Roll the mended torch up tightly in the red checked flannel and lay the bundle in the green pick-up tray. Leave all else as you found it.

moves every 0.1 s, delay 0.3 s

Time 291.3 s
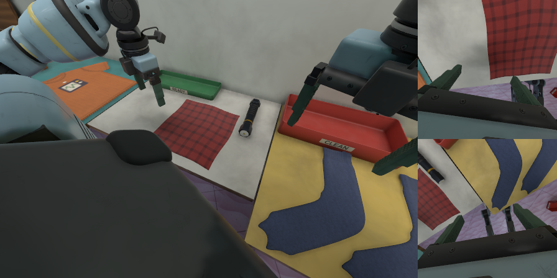C550 R546545285500600500568500427110e588503221 L454571354500600500569500428110e386537324 E547550

hold
B500502504
B502508515
B503516528
B504523541
B505528550
B505531556
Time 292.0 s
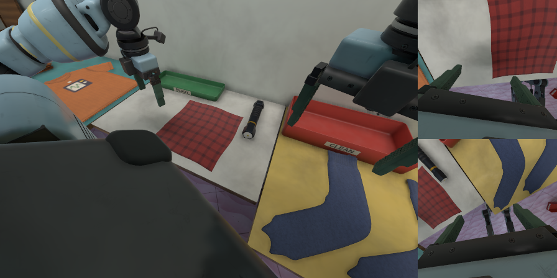C550 R546545285500600500568500427110e588503220 L454570354500600501569501428110e387537325 E547550

B505532558
B504530555
B504526549
B504521539
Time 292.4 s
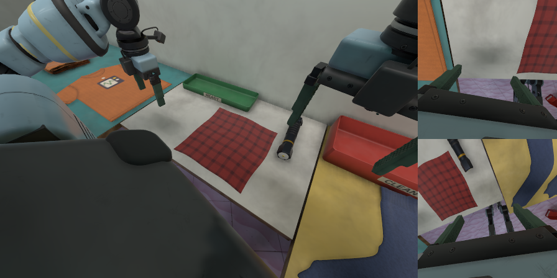C550 R546545285500600500568500427110e589503217 L454571354500600500569500428110e390537324 E547550

B503515527
B501507513
hold
hold
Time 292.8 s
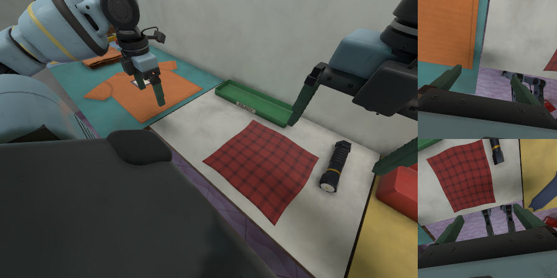C550 R546545284501600500568499427110e588503221 L454571354500600500569500427110e387537324 E547550

hold
hold
hold
hold
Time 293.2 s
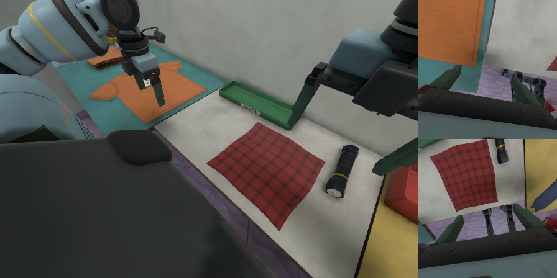C550 R546545285500600500568500427110e588503222 L454571354500600500569500427110e386537324 E547550

hold
E496500
E476499
E446498
E416496
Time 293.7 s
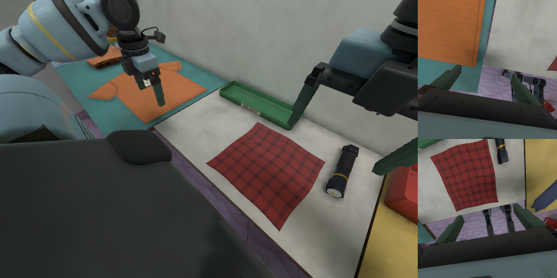C550 R546545285500600500568500427110e588503221 L454571354500600500569500428110e386537324 E547550

E402496
E409496
E436497
hold
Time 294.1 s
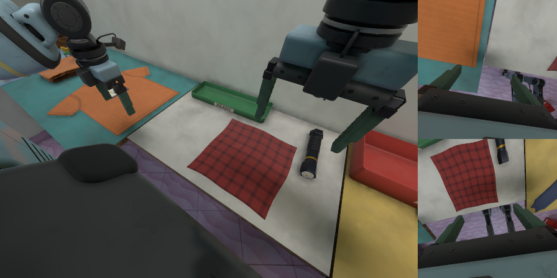C550 R532545294500600500584500445110e587503243 L426571339500600500584500446110e367538294 E533550

hold
hold
hold
hold
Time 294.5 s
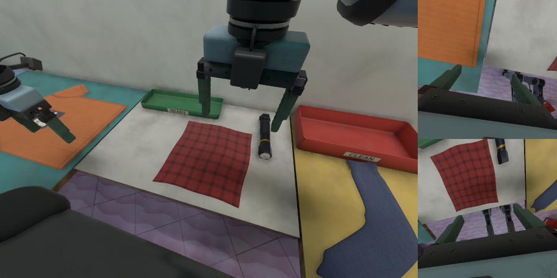C549 R513545300500600500595500470110e581503265 L399571315500600500596500471110e355538255 E518549

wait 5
L500501499500501500500
L500502499
L500502499
L499502499500501499500
L499502498500502499500e499504499
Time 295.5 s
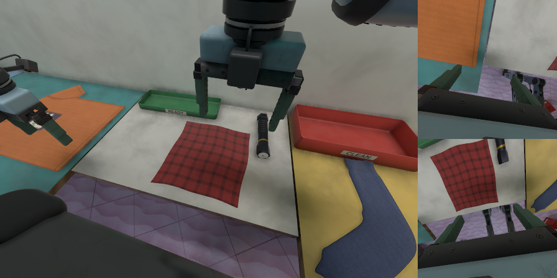C549 R513545300500600500596500470110e580503266 L398571314500600500596500471110e354538254 E517549

L500503498e499505499
L501503498499502499500e499503499
L500503498499502499500e499503499
Re500501501 L500504498500502499500e500505498
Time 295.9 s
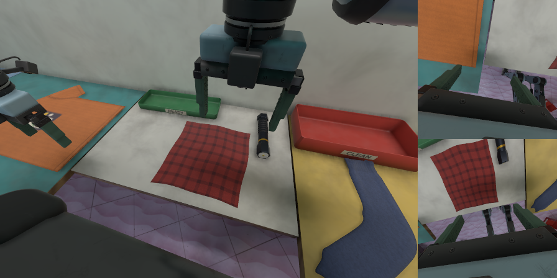C549 R513545300500600500596500470110e580503266 L398572313501600500595500469110e354538253 E517549

L501505497500503499500e499505497
Re500499500 L502505497500503499500e500505498
L502506497499503499500e501506499
L502505497499504498500e501507498
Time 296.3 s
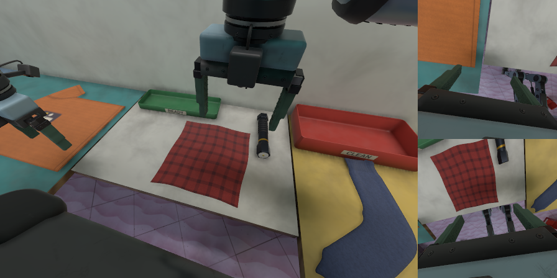C549 R512545300500600500596500470110e580503266 L398574312502600500594498466110e354540252 E517549

L503506497499504498500e500508498
L504506497500504498500e501508499
L505507497500505498500e500508498
L506507498500505497500e502509501
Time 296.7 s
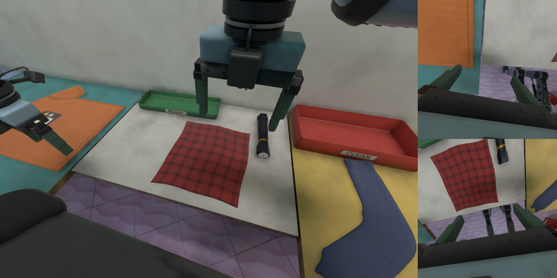C549 R512545300500600500596500470110e580503266 L399577311504600498592495461110e354543252 E517549

L507508498499506497500e501511501
L508508498500506497500e502510502
L510508497500506497500e502511502
L511507497500507497500e503511504
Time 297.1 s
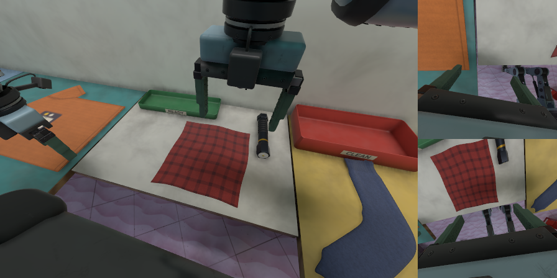C549 R513545300500600500596500470110e580503266 L401580310508600497588492454110e354547251 E517549

L512507498500508497500e502511503
L513508499500508496500e503512504
L514508499500508496500e504511506
L515507499500509497500e503511506
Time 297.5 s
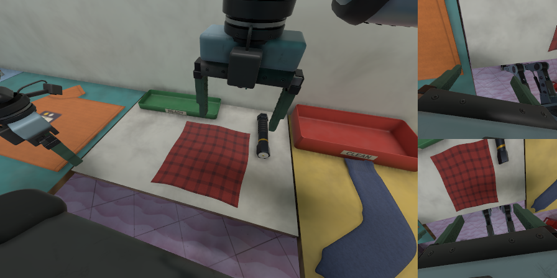C549 R513545300500600500596500470110e580503266 L405583309511599496584488446110e355551252 E517549

L517506498500509497500e505511509
L518505499500510497500e505511510
L518505499501510496500e506511509
L519504499501511496500e506510510
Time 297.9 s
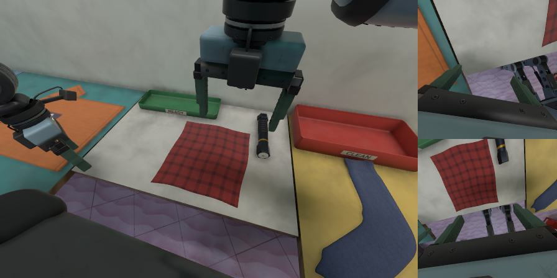C549 R513545300500600500596500470110e580503266 L411586308516599494575484436110e356556255 E517549

L519503499501511497500e507509512
L520503500502511498500e507508513
L520503499502512498500e508506514
L520501499502512498500e507504514
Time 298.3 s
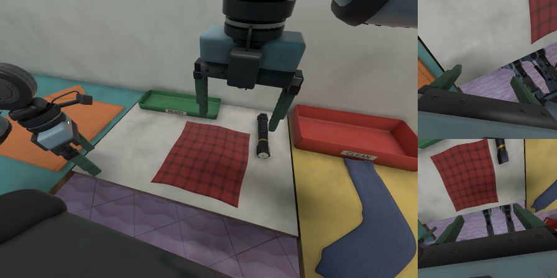C549 R513545300500600500596500470110e580503266 L421589308520598492561481423110e359561259 E517549

L520500499502512498500e508504515
L519500498502512498500e510505515
L519500498502512499500e509502515
L518499498502512500500e507499515
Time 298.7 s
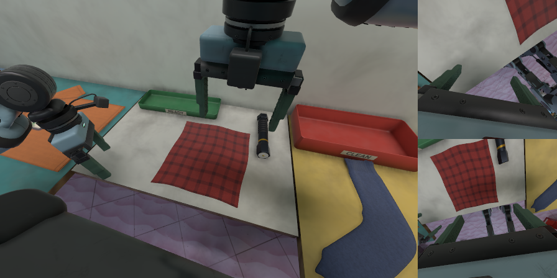C549 R513545300500600500596500470110e580503266 L430589307521597491546482413110e362563265 E517549

L517499498502512500500e508498515
L516499498503511500500e508497514
L515498498503511500500e508496514
L514498498503511501500e508495514
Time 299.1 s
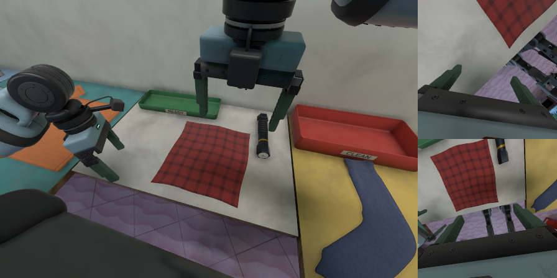C549 R513545300500600500596500470110e580503266 L437589307521597490531484406110e366564272 E517549

L512498498503511502500e508493514
L511498498502511502500e506491513
L510497498502510502500e507491513
L509497499503509502500e506493511
